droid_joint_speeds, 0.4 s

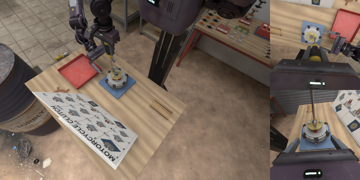R joints 74 74 -124 107 -15 33 -149, 337 -178 936, 0 84 -54, 100 -1 0, 110. L joints 134 -14 -120 103 -39 33 -142, 344 -115 1108, -1 -1 -100, 12 -99 1, 29. Torso joints 861. Base. Camera 611 255 1539, -38 -28 -88, -65 76 4

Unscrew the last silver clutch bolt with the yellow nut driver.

[0.00, 0.00, 0.00, 0.00, 0.00, 0.00, 0.00, 0.00, -0.03, 0.00, 0.00, 0.00, -0.02, -0.04, -0.02, 1.00, 0.000, 0.000, 0.000, 0.000]
